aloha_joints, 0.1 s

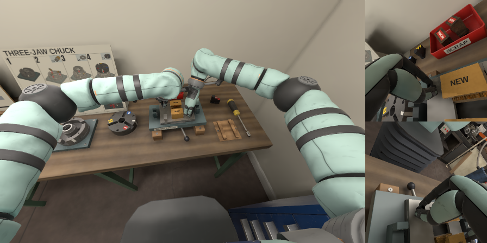R joints 87 40 -71 73 159 -111 -60, 488 -80 90, 0 0 -100, -83 56 0, 0, tips 13 30 104, 14 48 105, 6 37 60. L joints 91 31 -74 92 95 -124 151, 553 38 90, 0 0 -100, -86 -51 0, 0, tips 13 -30 104, 14 -49 106, 5 -36 61. Torso joints 217. Base. Camera 156 -8 491, 59 -7 -80, -9 -100 2
[1.589, 0.543, -1.299, 1.608, 1.651, -2.170, 2.641, 0.00, 0.013, -0.030, 0.104, 0.014, -0.049, 0.106, 0.005, -0.036, 0.061, 1.523, 0.704, -1.237, 1.278, 2.783, -1.944, -1.042, 0.00, 0.013, 0.030, 0.104, 0.014, 0.048, 0.105, 0.006, 0.037, 0.060, 0.217, 0.000, 0.000, 0.000]

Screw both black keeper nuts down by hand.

[1.521, 0.598, -1.232, 1.693, 1.510, -2.045, 2.377, 0.00, 0.014, -0.039, 0.101, 0.015, -0.036, 0.101, 0.005, -0.036, 0.058, 1.488, 0.772, -1.211, 1.374, 2.688, -1.763, -0.938, 0.00, 0.014, 0.039, 0.101, 0.015, 0.037, 0.101, 0.006, 0.037, 0.058, 0.217, 0.000, 0.000, 0.000]
